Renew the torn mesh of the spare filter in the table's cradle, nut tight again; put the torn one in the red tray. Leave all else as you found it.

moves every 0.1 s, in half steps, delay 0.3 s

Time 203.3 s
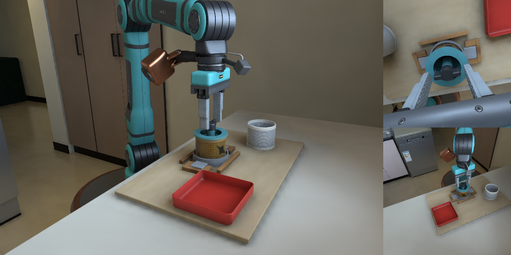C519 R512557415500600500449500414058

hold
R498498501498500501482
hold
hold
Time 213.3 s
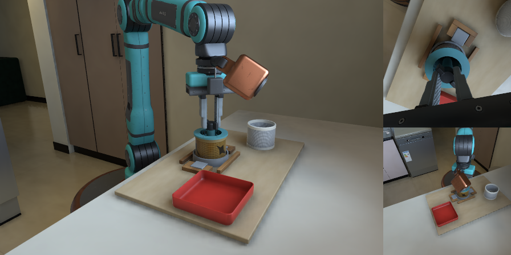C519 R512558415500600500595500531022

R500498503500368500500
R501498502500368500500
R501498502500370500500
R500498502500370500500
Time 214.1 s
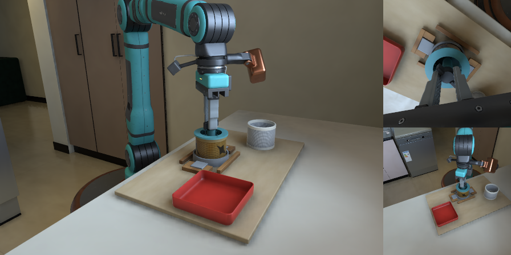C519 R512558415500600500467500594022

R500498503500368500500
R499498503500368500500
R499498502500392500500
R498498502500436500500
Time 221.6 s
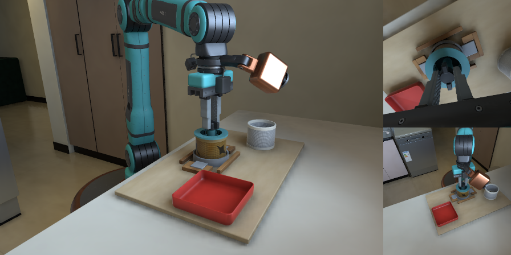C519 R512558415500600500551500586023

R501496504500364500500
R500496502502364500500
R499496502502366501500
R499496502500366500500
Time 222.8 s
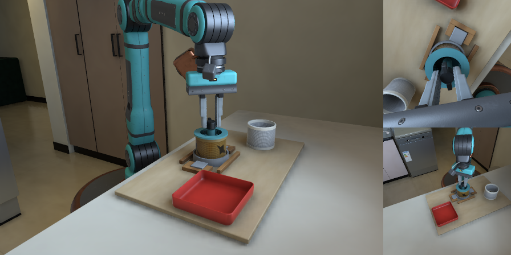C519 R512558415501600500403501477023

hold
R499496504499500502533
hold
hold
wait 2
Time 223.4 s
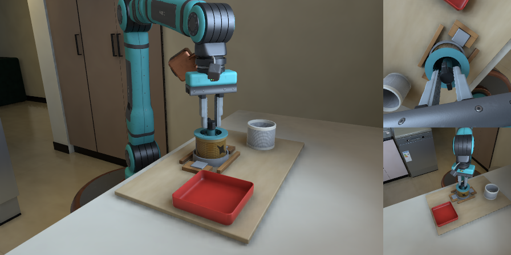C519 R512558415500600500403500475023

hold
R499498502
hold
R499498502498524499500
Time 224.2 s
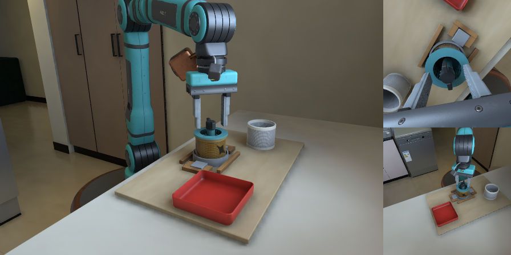C519 R512558415500600500403500478056

R499498502499628498500
R499496503500630500500
R500496503500630500500
R499496501500630500500
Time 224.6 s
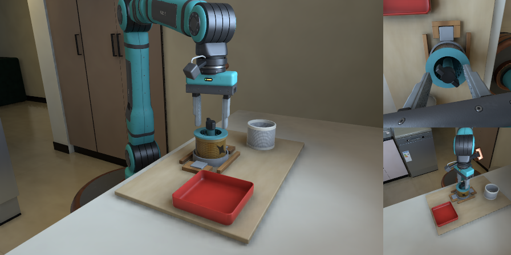C519 R512558415500600500414500552056

R498498503498628499500
R499498504498628499500
R499498504498628498500
R500496502498628498500
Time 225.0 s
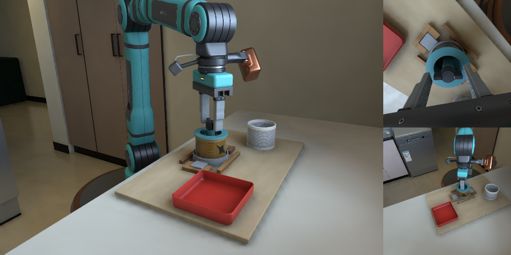C519 R512558415499600500477499597056

R499496502499628498500
R498496501500628500500
R498498501500630500500
R499498501499630501500
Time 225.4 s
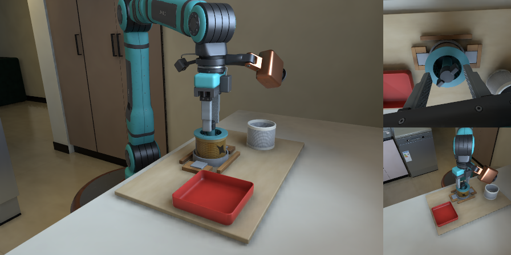C519 R512558415500600500552500585056

R500498504499628502500
R499496504500628500500
R500496502500628500500
R498496502498630500500
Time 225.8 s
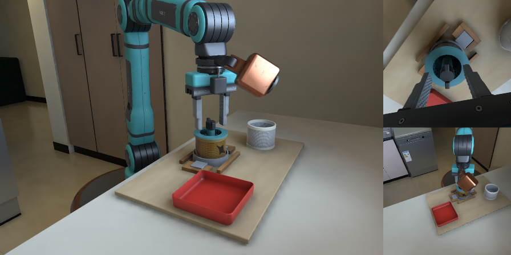C519 R512558415500600500597500523056

R501498502499628502500
R499498503500628500500
R500498503500628500500
R499498501500606500500
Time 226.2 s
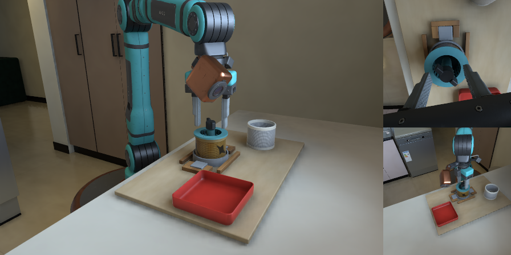C519 R512558415501600500590500457056

R499496502500564500500
hold
hold
hold
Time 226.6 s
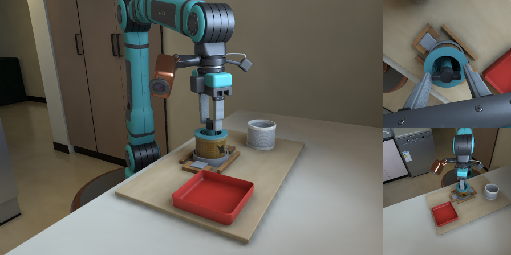C519 R512558415500600500530499405056

R499498504500500502481
hold
hold
hold
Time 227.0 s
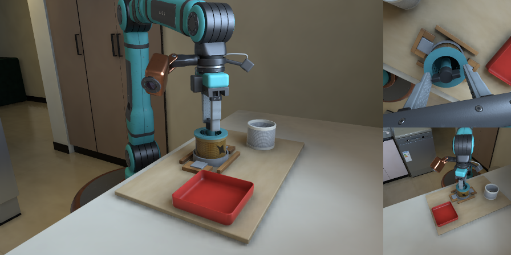C519 R512558415500600500525500403056

R500498502500492500500
R500498502500456500500
R499496502500414500490
R499496504500384500500
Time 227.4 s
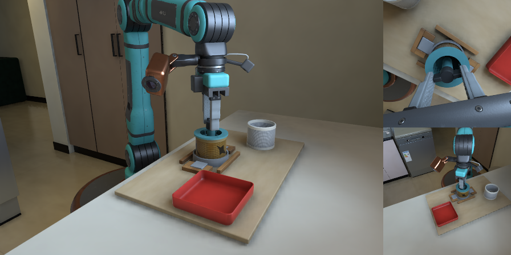C519 R512558415500600499525500403045

R498498504500374500500
R499498504500372500500
R500498503500370500500
R499498503500370500500
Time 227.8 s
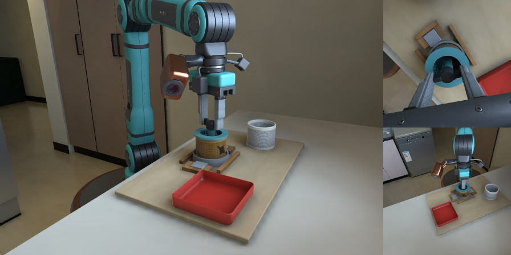C519 R512558415500600500569500427045

R499498503500370500500
R498498502500372500500
R498498502500372500500
R499498502500372500500
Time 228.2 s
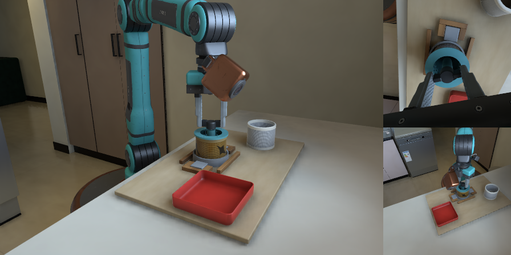C519 R512557415500600500600500497045

R499498502498372499500
R499498502498370499500
R498498501499370498500
R499498503500370500500
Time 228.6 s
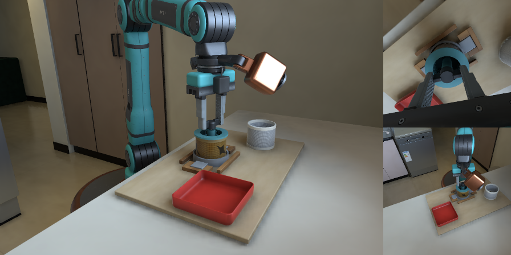C519 R512557415500600500566500575045

R499496503498372501500
R500496502498372500500
R500496502498372500500
R499498502500372500500
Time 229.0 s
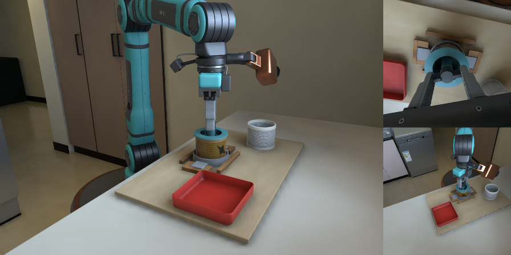C519 R512557415500600500502500600045

R499498502500372500500
R499498502500370500500
R500498503500370500500
R501498502500370500500
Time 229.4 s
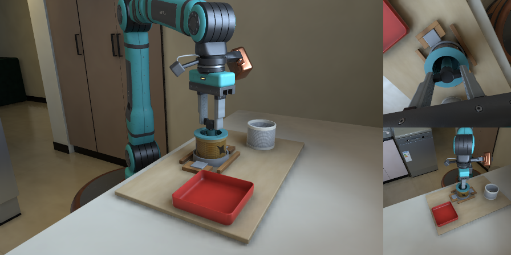C519 R512557415500600500425500566045

R501498502500378500500
R500498502500416500500
R500498502500458498500
hold
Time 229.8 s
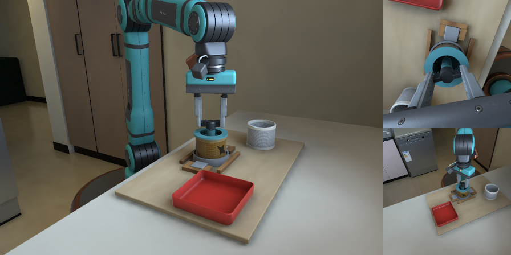C519 R512557415500600500400500503045

hold
hold
R500498502500500500511
hold
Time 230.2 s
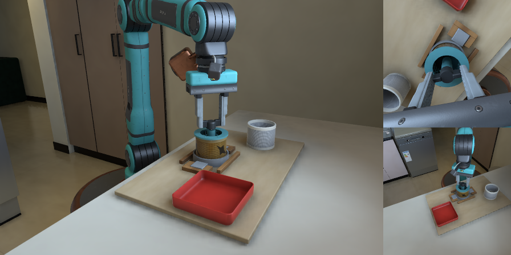C519 R512557415500600500403500475045

hold
R499496504
R499496504500506498500
R499496504500544498500
R500498502500586500500
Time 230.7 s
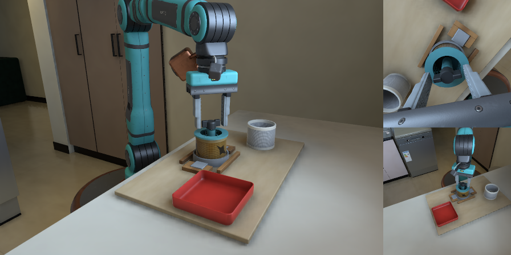C519 R512558415499600500403499475056

R500498502500618500500
R498498502500630500500
R498496502500632498500
R497496503499632498500
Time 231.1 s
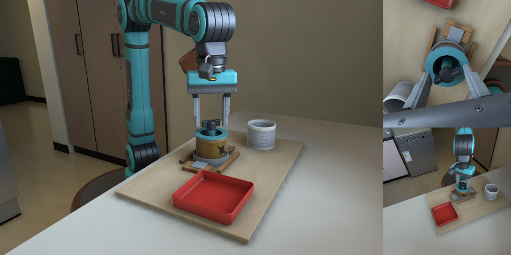C519 R512557415500600500400500506056

R499496503499632498500
R498498504500632500500
R500498503500630500500
R498498504500630500500
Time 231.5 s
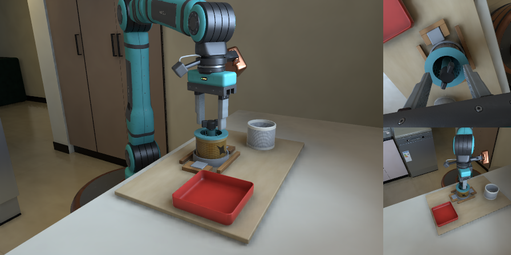C519 R512557415500600500435500576056

R500496502498630500500
R498496504498632500500
R498496502498632500500
R499498503499632498500
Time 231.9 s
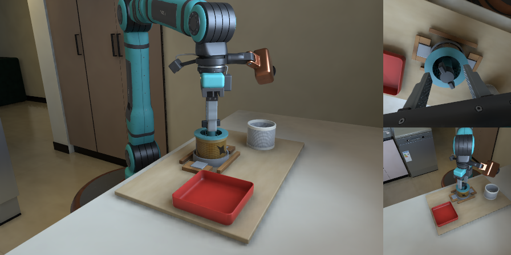C519 R512557415500600500519500598056

R499498503499630498500
R500498503500630500500
R501496503499630502500
R499498502499632502500
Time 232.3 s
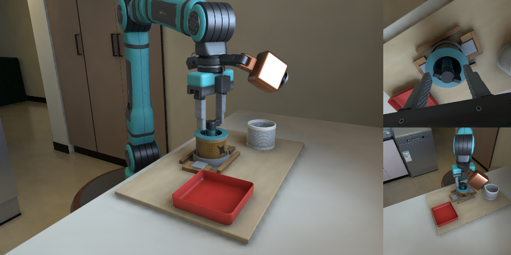C519 R512557415500600500578500563056

R499498504498632500500
R498498504500632500500
R499496502500630500500
R501496502501630502500
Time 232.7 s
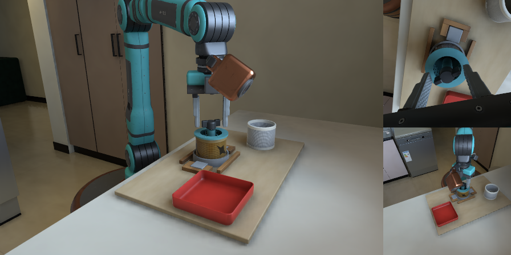C519 R512558415500600500598500478056

R500496503500630500500
R500498503500632500500
R498498503500632500500
R499498502501624503500
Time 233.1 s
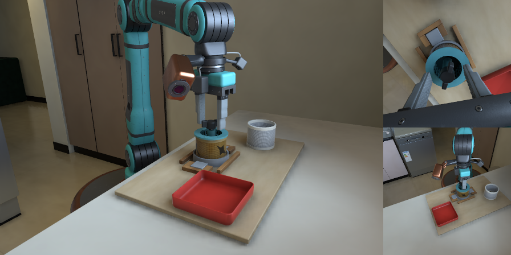C519 R512557415500600500552500415056

R500498502502586502500
R500496502500544500500
hold
hold
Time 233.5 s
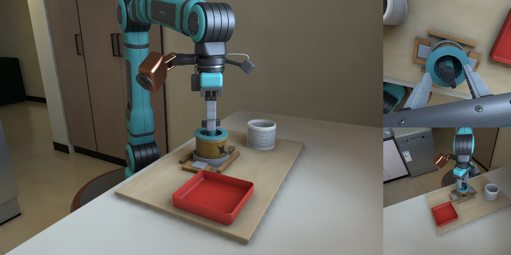C519 R512557415500600500487500401056

R499498502
R499498502500498500460
R499498502500500500460
R499496502500500500467
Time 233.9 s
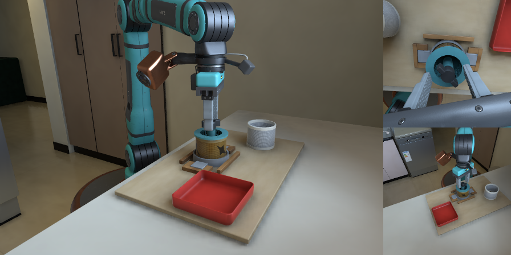C519 R512557415500600500476500403056

hold
R499498502500492500500
R499498502500456500500
R500496502500416500500
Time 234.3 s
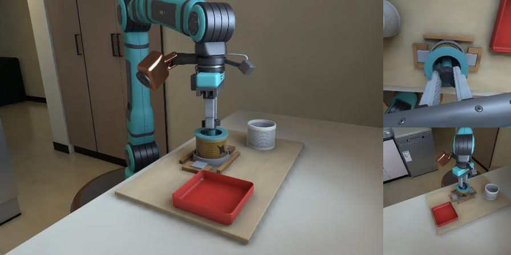C519 R512557415500600500476500403022

R500496502500384500490
R500498502500374500500
R499498504498372500500
R499498504498374499500
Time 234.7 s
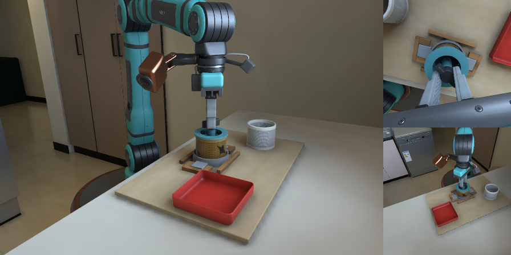C519 R512557415500600500517500401022

R498498503498374499500
R499498501500372500500
R500496503500372500500
R499496503500372500500
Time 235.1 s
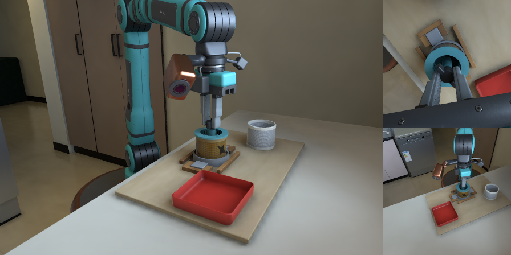C519 R512557415500600500581500441022

R499498502500372498500
R498498502500372498500
R500498502500372500500
R499496502500374500500
